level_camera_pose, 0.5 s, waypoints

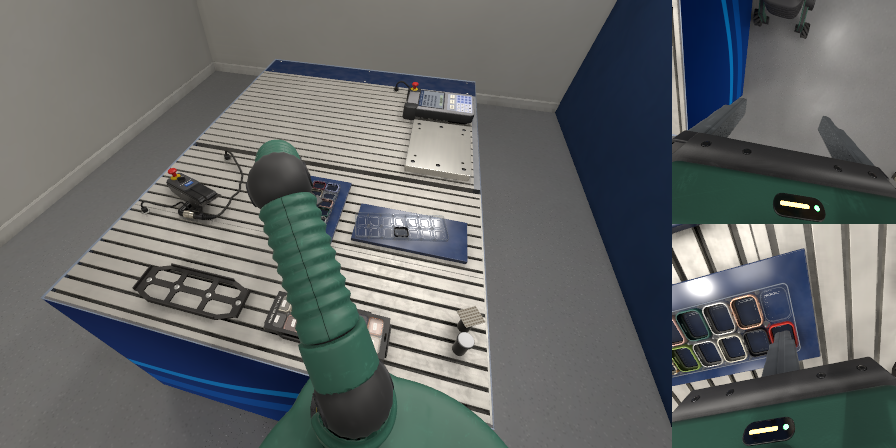R -121 737 617, -1 100 0, -26 0 -97, 0. L -569 441 -27, 0 100 0, -27 0 -96, 110. Base. Head -74 48. Camera 777, 0 75 66, 100 0 0
R470684404499600500474500403000 L358610243500600500473500404110 B500500500 E500500

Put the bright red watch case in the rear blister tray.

R470687404499600501474500403015
